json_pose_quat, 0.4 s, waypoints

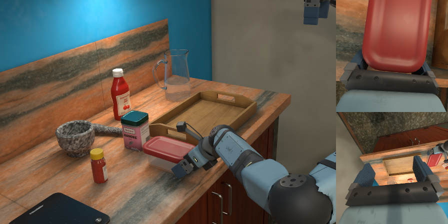R 433 12 418, 0 0 -100, 0 100 0, 94. L 676 369 26, 71 -1 -70, -1 -100 0, 94. Camera 127 1176 647, 55 -73 -41, -81 -58 -6
{"right": {"position": [0.433, 0.012, 0.418], "rotation": [0.000, 0.000, -1.000, 0.000], "gripper": 0.094}, "left": {"position": [0.676, 0.369, 0.026], "rotation": [0.002, 0.922, -0.003, 0.387], "gripper": 0.094}}

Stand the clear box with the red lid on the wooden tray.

{"right": {"position": [0.432, 0.012, 0.418]}, "left": {"position": [0.678, 0.369, 0.024], "gripper": 0.062}}
